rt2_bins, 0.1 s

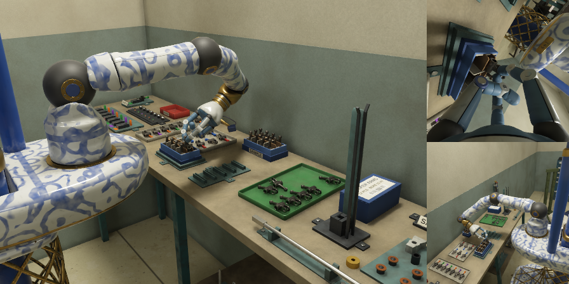R 430 129 83, -82 -1 -57, -57 0 82, 14, tips 0 27 99, 9 3 144, -8 3 144. Base. Camera -178 -898 539, 53 77 -37, 81 -58 -4

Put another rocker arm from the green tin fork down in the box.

0 129 129 126 128 128 128 255 128 128 128 128 128 128 128 128 128 128 128 128
